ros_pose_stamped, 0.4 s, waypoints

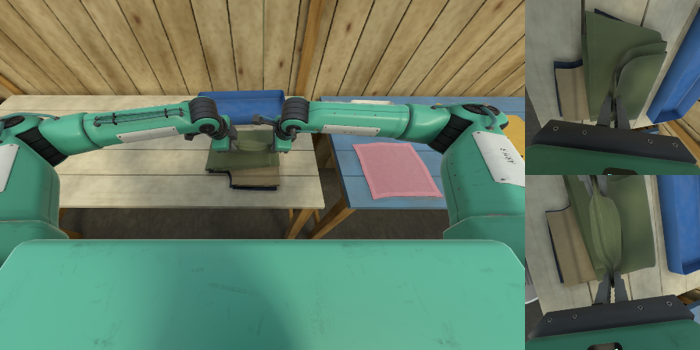R 563 -42 938, 32 20 -93, 95 0 33, 8. L 565 110 937, 32 -20 -93, 95 0 32, 7. Base. Head 0 58. Camera 125 0 1437, 53 0 -85, 0 -100 0
right_pose: {position: {x: 0.5633, y: -0.0418, z: 0.9379}, orientation: {x: 0.681, y: 0.706, z: 0.187, w: 0.045}}
right_gripper: {position: 0.0076}
left_pose: {position: {x: 0.5653, y: 0.1099, z: 0.9369}, orientation: {x: 0.704, y: 0.684, z: 0.044, w: 0.187}}
left_gripper: {position: 0.0073}
base: {forward: 0.0000, left: 0.0000, turn_left: 0.000}
head: {pan: 0.000, tilt: 1.011}

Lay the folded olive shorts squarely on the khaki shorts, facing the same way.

right_pose: {position: {x: 0.5388, y: -0.0430, z: 0.9051}, orientation: {x: 0.675, y: 0.705, z: 0.207, w: 0.067}}
right_gripper: {position: 0.0040}
left_pose: {position: {x: 0.5404, y: 0.1089, z: 0.9045}, orientation: {x: 0.702, y: 0.677, z: 0.066, w: 0.208}}
left_gripper: {position: 0.0050}
base: {forward: 0.0000, left: 0.0001, turn_left: 0.000}
head: {pan: -0.001, tilt: 1.009}
